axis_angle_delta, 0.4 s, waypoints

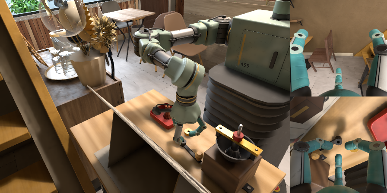R 455 -6 43, -1 0 -100, -92 -40 1, 31, tips 0 -23 133, 20 12 132, -20 11 132. L 399 509 381, 99 14 -7, 15 -89 44, 142, tips 0 82 147, 71 -41 147, -71 -41 147. Base. Camera 802 324 540, -43 -70 -57, -82 56 -7

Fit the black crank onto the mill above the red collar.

right position: 0.1 0.0 -4.0; rotation: 0.26 -0.32 0.91 0.5; thumb: 0.0 0.0 0.0; index: 0.0 0.0 0.0; middle: 0.0 0.0 0.0
left position: 0.0 0.0 0.0
base: 0.0 0.0 0.0
